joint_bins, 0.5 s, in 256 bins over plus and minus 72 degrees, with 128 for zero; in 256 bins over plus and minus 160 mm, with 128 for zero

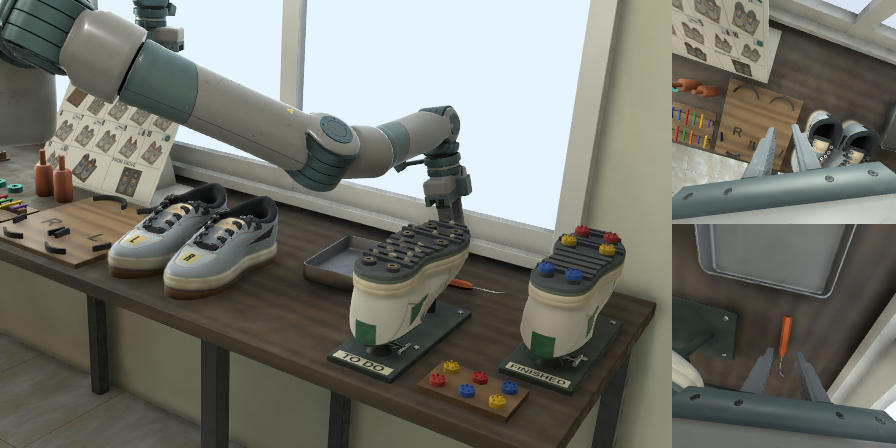R joints 60 30 -51 55 -139 90 80, 779 -423 65, 11 -24 -97, 90 43 0, 40. L joints 92 45 -85 133 -84 94 -48, 443 184 277, 0 0 -100, 69 -72 0, 30. Torso joints 760. Base. Camera -354 -1385 637, 61 72 -33, 77 -63 6

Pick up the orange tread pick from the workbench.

127 127 128 126 128 125 128 79 128 128 128 128 128 128 128 59 128 128 128 128
